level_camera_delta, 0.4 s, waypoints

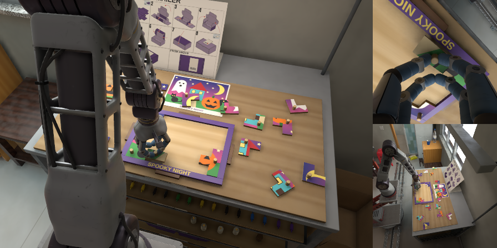R -111 739 495, -1 100 0, -90 0 -44, 7, tips 19 -11 146, 18 12 146, -18 6 144, -18 -6 144. Base. Camera 1677, -1 78 63, 100 1 0

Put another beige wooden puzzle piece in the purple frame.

R500513499499500501493t500508497i500487495m500493497r500507497 B500500500
